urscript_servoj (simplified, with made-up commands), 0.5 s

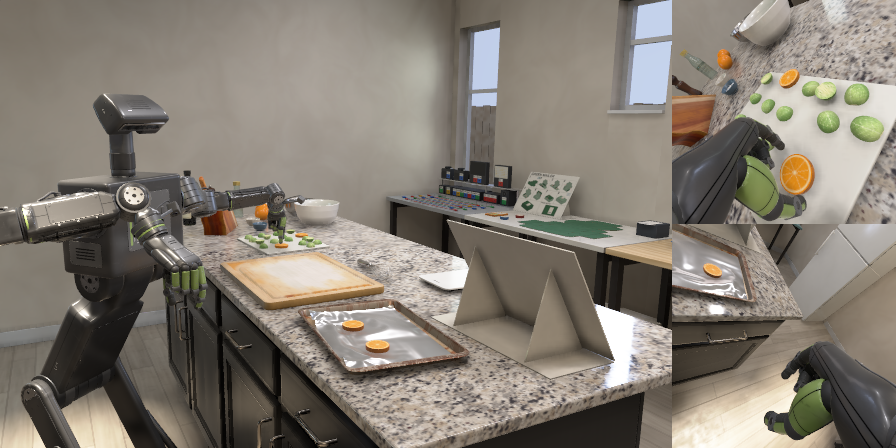R joints 103 75 -91 129 -110 76 -124, 427 -283 171, 0 0 -100, 100 0 0, 30, tips 15 15 125, 15 78 125, 7 44 74, -9 41 66, -21 39 60. L joints 116 123 -102 66 42 -75 62, 20 851 46, 1 -1 -100, 42 -91 1, 44, tips 15 -6 124, 15 -87 126, 6 -44 74, -10 -40 66, -21 -39 60. Torso joints 457. Base. Camera 1154 -1188 534, -39 90 -18, 92 40 0
right: servoj([1.8046, 1.3153, -1.5808, 2.2450, -1.9123, 1.3252, -2.1727])
right: rq_move(175)
right: set_thumb([0.015, 0.015, 0.125])
right: set_index([0.015, 0.078, 0.125])
right: set_middle([0.007, 0.044, 0.074])
right: set_ring([-0.009, 0.041, 0.066])
right: set_little([-0.021, 0.039, 0.060])
left: servoj([2.0196, 2.1431, -1.7750, 1.1459, 0.7298, -1.3041, 1.0850])
left: rq_move(138)
left: set_thumb([0.015, -0.006, 0.124])
left: set_index([0.015, -0.087, 0.126])
left: set_middle([0.006, -0.044, 0.074])
left: set_ring([-0.010, -0.040, 0.066])
left: set_little([-0.021, -0.039, 0.060])
set_torso([0.457])
set_base([0.000, 0.000, 0.0000])

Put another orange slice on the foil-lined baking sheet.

right: servoj([1.8051, 1.3131, -1.5806, 2.2450, -1.9119, 1.3271, -2.1714])
right: set_thumb([0.016, 0.016, 0.125])
right: set_little([-0.021, 0.039, 0.059])
left: servoj([2.0503, 2.1543, -1.8537, 1.1305, 0.7273, -1.2493, 1.1129])
left: rq_move(144)
left: set_thumb([0.015, -0.012, 0.124])
left: set_index([0.015, -0.081, 0.125])
left: set_little([-0.021, -0.040, 0.060])
set_base([0.000, 0.000, 0.0002])
